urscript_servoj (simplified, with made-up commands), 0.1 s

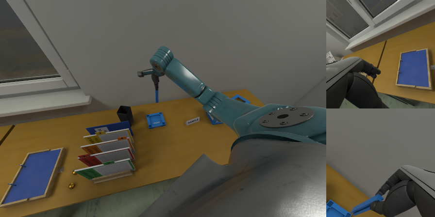R joints 45 38 -21 104 21 -101 47, 551 -349 267, 0 -1 -100, 88 -48 0, 4, tips 15 33 125, 16 59 125, 7 45 63. L joints 20 42 5 129 31 -105 35, 439 376 272, 0 0 -100, -95 -31 0, 96, tips 15 12 123, 21 -106 124, 4 -106 125. Torso joints 339. Base. Head -39 47. Camera 120 -48 655, 53 -43 -73, -63 -78 0
right: servoj([0.7810, 0.6559, -0.3730, 1.8101, 0.3717, -1.7541, 0.8150])
right: rq_move(245)
right: set_thumb([0.015, 0.033, 0.125])
right: set_index([0.016, 0.059, 0.125])
right: set_middle([0.007, 0.045, 0.063])
left: servoj([0.3429, 0.7354, 0.0800, 2.2538, 0.5424, -1.8259, 0.6078])
left: rq_move(0)
left: set_thumb([0.015, 0.012, 0.123])
left: set_index([0.021, -0.106, 0.124])
left: set_middle([0.004, -0.106, 0.125])
set_torso([0.339])
set_base([0.000, 0.000, 0.0000])
set_head([-0.6800, 0.8205])

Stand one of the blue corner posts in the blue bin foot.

right: servoj([0.7724, 0.6606, -0.3639, 1.8153, 0.3774, -1.7471, 0.8165])
right: rq_move(254)
right: set_thumb([0.016, 0.044, 0.122])
right: set_index([0.018, 0.049, 0.123])
right: set_middle([0.007, 0.045, 0.062])
left: servoj([0.3451, 0.7345, 0.0778, 2.2585, 0.5424, -1.8317, 0.6113])
set_base([0.006, 0.025, 0.0619])
set_head([-0.6785, 0.8207])
